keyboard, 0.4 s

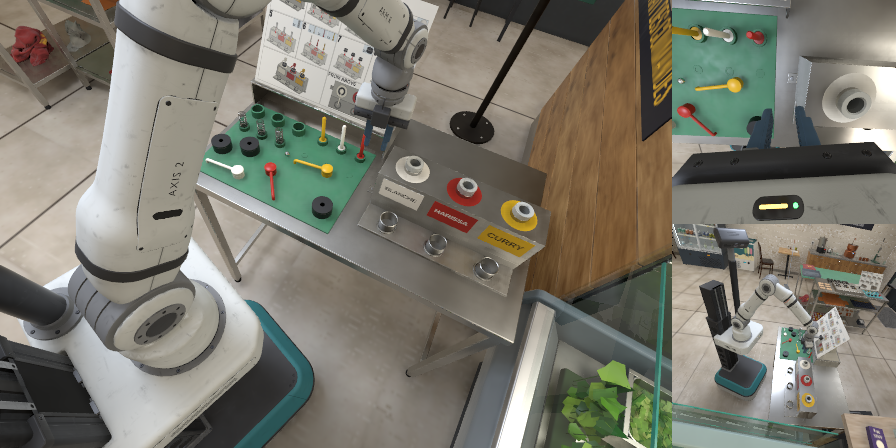R 134 511 530, 1 100 -1, 95 -1 -32, 28. Base. Camera 687, 7 85 52, 100 -9 0

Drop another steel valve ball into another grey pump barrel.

> a93 f24 w45 q6
